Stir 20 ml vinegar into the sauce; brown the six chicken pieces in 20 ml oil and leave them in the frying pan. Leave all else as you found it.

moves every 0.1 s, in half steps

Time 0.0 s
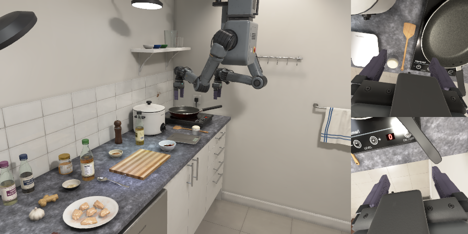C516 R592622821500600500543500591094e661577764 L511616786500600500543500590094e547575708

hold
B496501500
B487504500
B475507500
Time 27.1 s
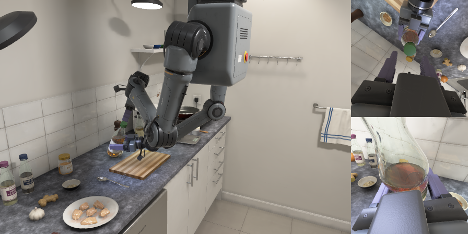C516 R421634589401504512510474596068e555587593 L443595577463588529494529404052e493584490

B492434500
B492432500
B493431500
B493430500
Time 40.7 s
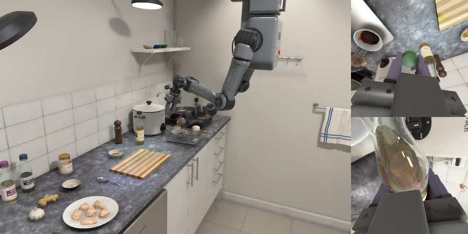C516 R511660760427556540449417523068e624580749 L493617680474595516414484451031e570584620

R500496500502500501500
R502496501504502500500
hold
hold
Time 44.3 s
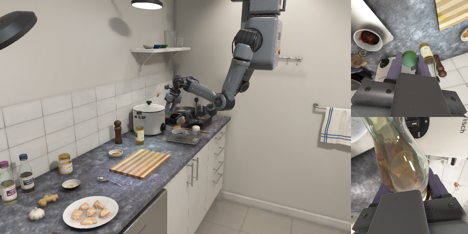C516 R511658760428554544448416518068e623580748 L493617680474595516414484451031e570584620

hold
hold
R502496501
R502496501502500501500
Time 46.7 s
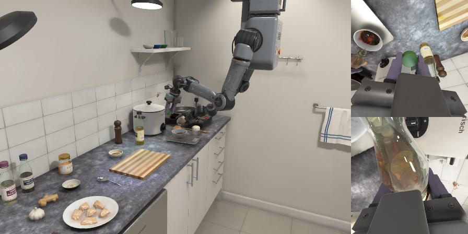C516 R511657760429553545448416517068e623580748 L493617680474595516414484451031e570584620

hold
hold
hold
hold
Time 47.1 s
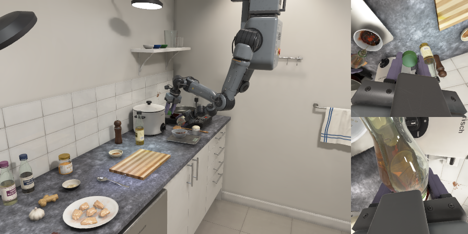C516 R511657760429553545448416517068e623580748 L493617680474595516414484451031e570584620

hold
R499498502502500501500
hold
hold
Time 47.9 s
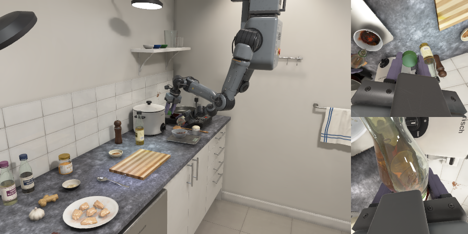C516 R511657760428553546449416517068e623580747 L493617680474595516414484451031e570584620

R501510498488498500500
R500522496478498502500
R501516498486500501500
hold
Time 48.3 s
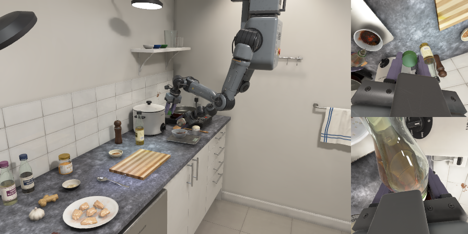C516 R511661760428557540449418525068e624580748 L493617680474595516414484451031e570584620

R499498497
hold
hold
hold
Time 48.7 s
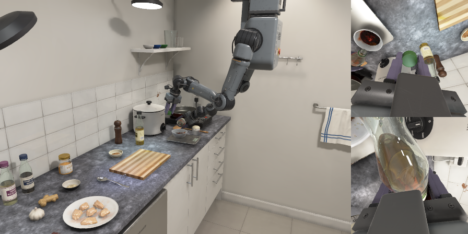C516 R511661760428557540449418525068e624580748 L493617680474595516414484451031e570584620

hold
hold
hold
hold
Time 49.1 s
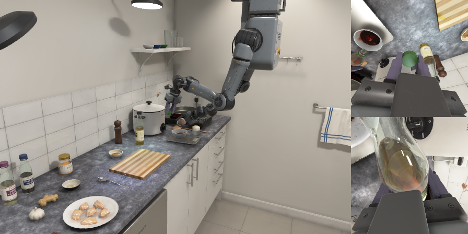C516 R511661760428557540449418525068e624580748 L493617680474595516414484451031e570584620

hold
hold
hold
R498496495487500502500 L506492506
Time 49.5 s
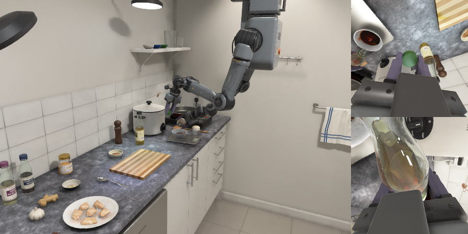C516 R511661760428557540449418525068e624580748 L493617680474595516414484451031e570584620

R499494490475500504500 L512484511502500501500
R498490487465500505500 L516476516503498502500
R497484485460500505500 L521472519505496503500
R495472481457502508500 L527466522507496504500
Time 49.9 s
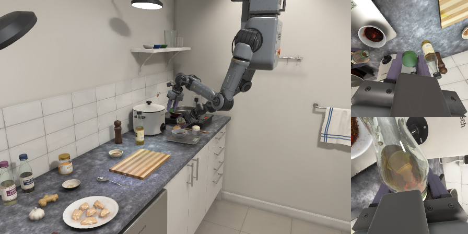C516 R511659757426562525452425545068e629580752 L497612683472594518415484450031e567583616

R497464477456502512500 L530466524505496503500
R493462468461504520500 L533466528505498503500
R488466464466506524500 L531468531505498503500
R487468458471508527500 L534474533506496501500
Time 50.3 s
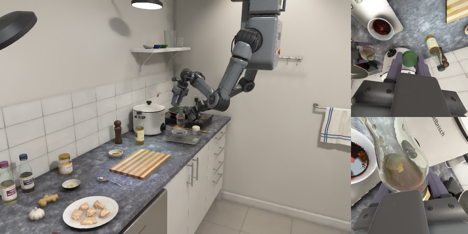C516 R509652750418557509463436568068e635580753 L504605689469593521417484447031e561581612

R488468461475508527500 L532476537506496501500
R489470462478508527500 L533482539505498503500
R488470464478510527500 L535486540505498503500
R489472462478510527500 L534488542505498503500
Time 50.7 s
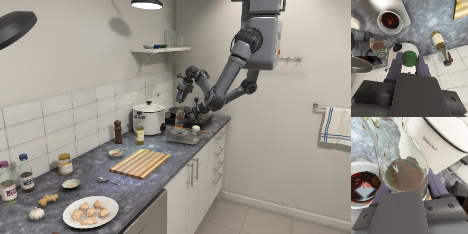C516 R507646741409540506480444581068e637583746 L511601697466591524419485444031e556579612

R489470462478510527500 L533490544505498503500
R490470465478510527500 L533490544503498502500
R490470465478508527500 L534490542503498502500
R489472462478508527500 L529490537505498503500
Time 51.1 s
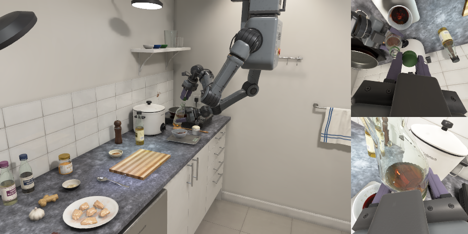C516 R505640734403524507495455589068e637586736 L518599706464590526420485442031e551576616

R489472462478510527500 L527492534504498500500
R492472466479510525500 L521494528503498499500
R494476474482506520500 L515496522502498501500
R494486485489504512500 L507498511502500501500
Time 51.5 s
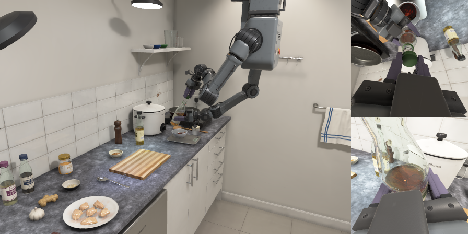C516 R503634726401505511509472596068e635587726 L524597713463589528421485440031e549574621

R498494496
hold
hold
hold
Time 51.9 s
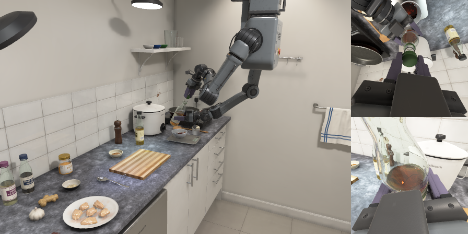C516 R503634725401504512511474596068e635587725 L524597713463588528421486441031e549575621

L496510502
L492520507
L491522508501500503500
L490520506
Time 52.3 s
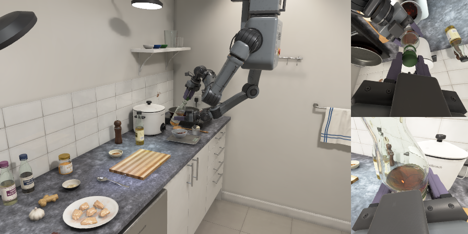C516 R503634725401504512511474596068e635587725 L523600714463588528421486441031e554577622

L494512503
hold
hold
hold
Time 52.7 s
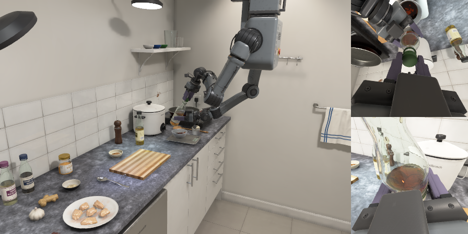C516 R503634725401504512511474596068e635587725 L522602715462588528421485441031e556578622

L498500499
L497502501
L497504501
L496506502
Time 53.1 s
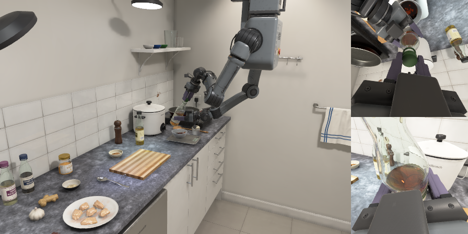C516 R503634725401504512511474596068e635587725 L522603715462588528421485441031e557578623

L496508502
L496510502
hold
hold
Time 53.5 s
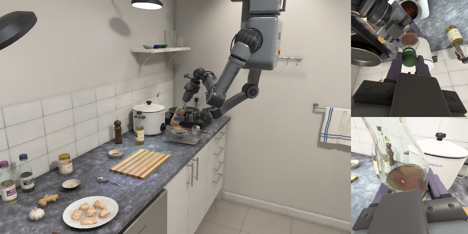C516 R503634726401504512510474596068e634587725 L521604715462588529421485441031e559579623

L497506501
hold
hold
L498502499
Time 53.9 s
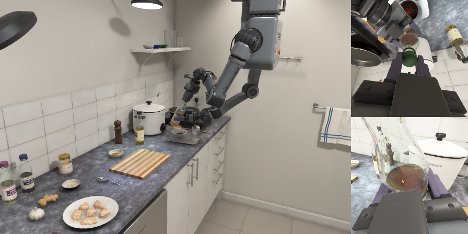C516 R503634726401504512510474596068e634587725 L521604715462588529421485441031e559579623

L502494497
L504492498
L502496501
L501502503
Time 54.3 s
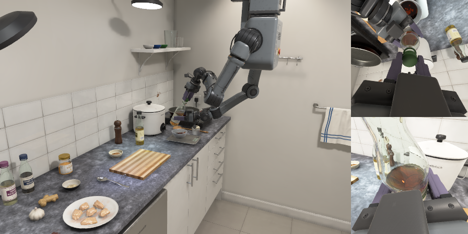C516 R502633725401504512511474596068e635587725 L522603715462588528421485441031e556578623

L499506502
L496508502
L496510502
L496508502
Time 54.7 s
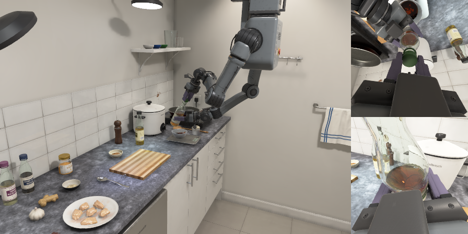C516 R503634726401504512511474596068e634587725 L522604715462588528421485440031e558579623

hold
L499506502
hold
hold
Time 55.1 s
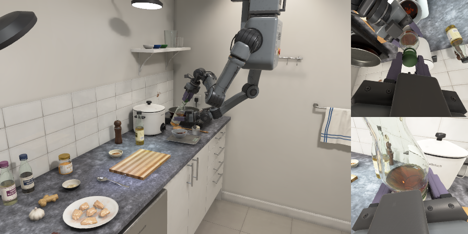C516 R503635726401505512511474596068e634587725 L521604715461588528421484440031e558579623

L503498499
L506490497
L506494497
L504502500
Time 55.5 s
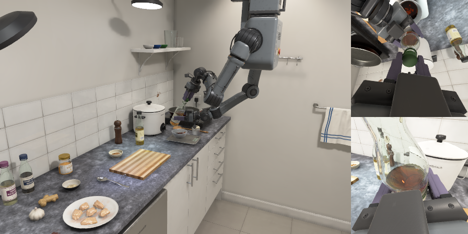C516 R502633725401504512511474596068e635587725 L522603715462588528421485441031e556578623

L502506501
L496506502
L495508502
L496510502
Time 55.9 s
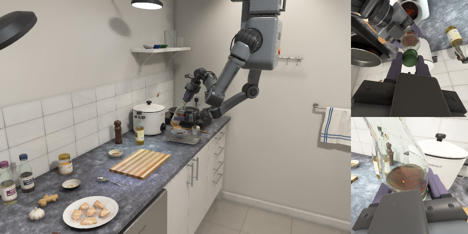C516 R503634725401504512511474596068e634587725 L522604715462588528421485441031e558579623

L496508502
hold
L497506501
hold
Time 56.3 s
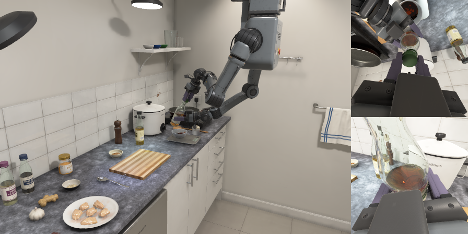C516 R503635726401505512511474596068e634587725 L522604715462588528421485440031e558579623

hold
L503498499
L505490496
L502492497
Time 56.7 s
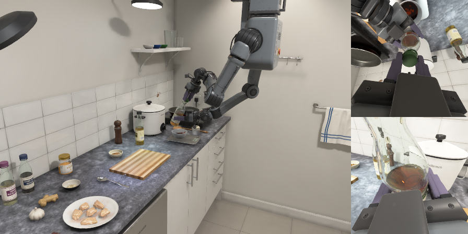C516 R502633725401504512511474596068e634587725 L522603715462588528421485441031e556578622

L497498498
L496504500
L495506502
L496508502
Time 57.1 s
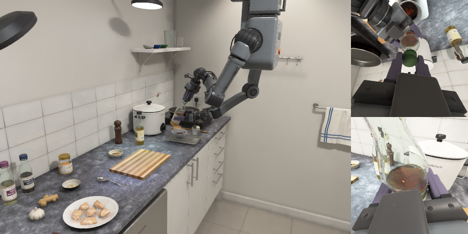C516 R503634725401504512511474596068e635587725 L522603715462588528421485441031e558579623

L496510502
hold
hold
hold
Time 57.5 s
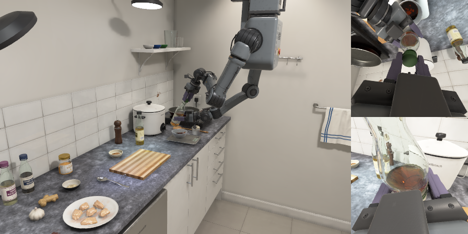C516 R503634726401504512510474596068e634587725 L522604715462588529421485441031e559579623

L500498500
L502490497
hold
L499498502
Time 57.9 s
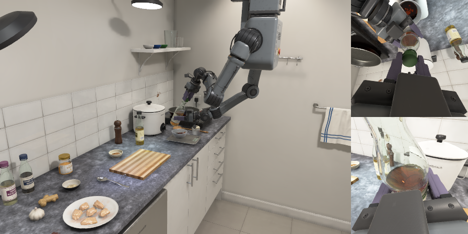C516 R502633725401504512511474596068e635587725 L522603714462588528421485441031e556578622

L498504503
L496506502
L496508502
L496510502
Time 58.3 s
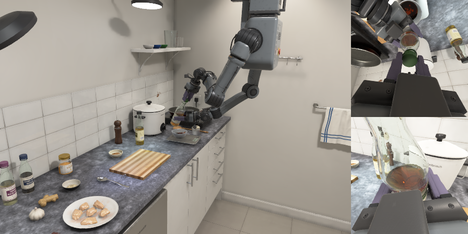C516 R503634725401504512511474596068e634587725 L522603715462588528421485441031e558579623

hold
L497506501
hold
hold
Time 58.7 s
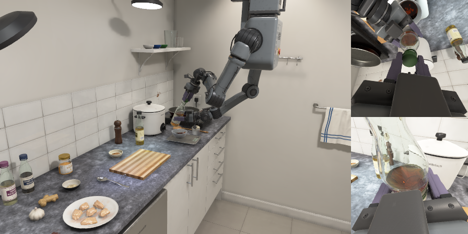C516 R503635726401505512511474596068e634587725 L521604715462588529421485441031e559579623

hold
L501498498
L505490496
hold
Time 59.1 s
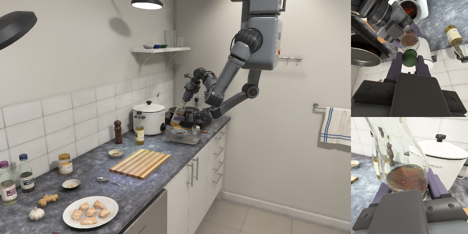C516 R502633725401504512511474596068e634587725 L522603715462588528421485441031e557578623

L501498503
L500504504
L496506502
L496508502
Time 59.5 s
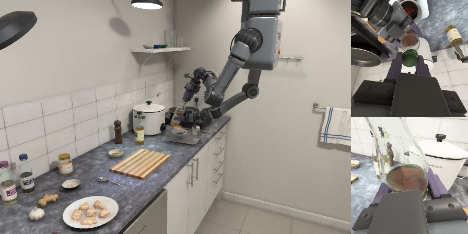C516 R503634725401504512511474596068e635587725 L522603715462588528421485441031e557578623

L495510504
hold
hold
hold
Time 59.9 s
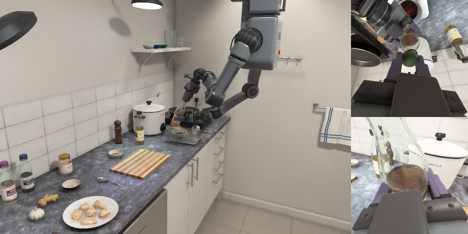C516 R503635726401505512511474596068e634587725 L521604715462588528421485441031e558579624

L503498499
L506490497
L505494496
L503502495
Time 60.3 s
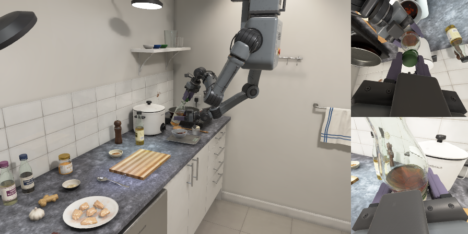C516 R502633725401504512511474596068e635587725 L522603715462588528421485441031e556578623

L501506498
L497506501
L496508502
L496510502
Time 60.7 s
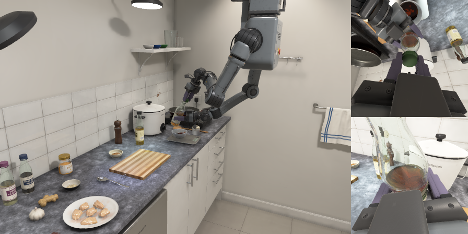C516 R503634725401504512511474596068e635587725 L522604715462588529421485441031e558579623

hold
hold
L497506501
hold
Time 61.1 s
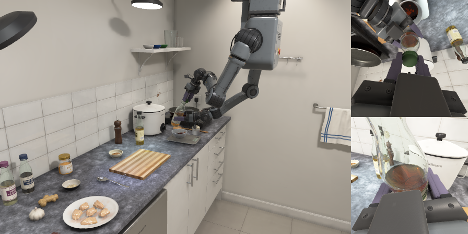C516 R503634725401504512511474596068e634587725 L522604715462588529421485441031e559579623

hold
L501498498
L504490498
L501492498
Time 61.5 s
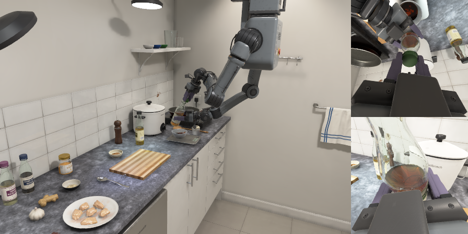C516 R502633725401504512511474596068e634587725 L523603714462588528421485441031e557578622

L498498499
L499504502
L496506502
L496508502
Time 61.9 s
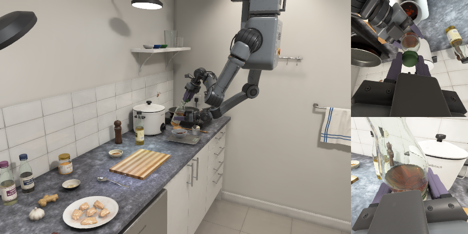C516 R503634725401504512511474596068e635587725 L522603715462588528421485441031e557579623

L496510502
L496508502
hold
hold
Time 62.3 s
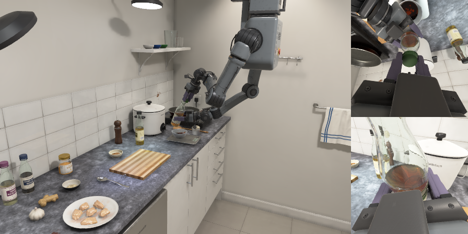C516 R503635726401505512511474596068e634587725 L522604715462588529421485441031e559579623

hold
L501498498
L505490496
L502492501
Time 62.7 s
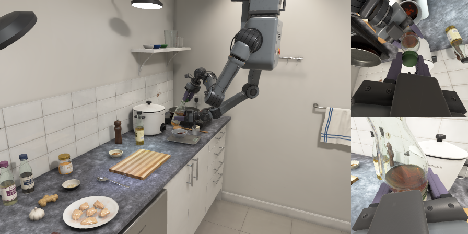C516 R502633725401504512511474596068e634587725 L522603714462588528421485441031e556578623

L499498506
L501502507
L498504503
L495506504
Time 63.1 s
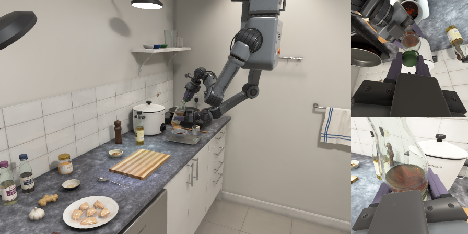C516 R503634725401504512511474596068e635587725 L522603715462588528421485441031e557578624

L494510503
hold
hold
hold
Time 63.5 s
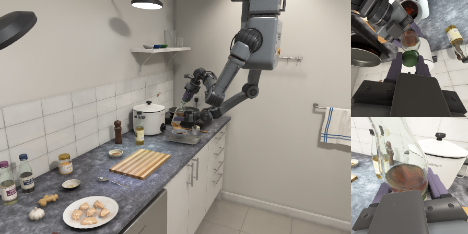C516 R503635726401505512511474596068e634587725 L522604716462588528421485440031e558579624

hold
L503498499
L506490497
hold
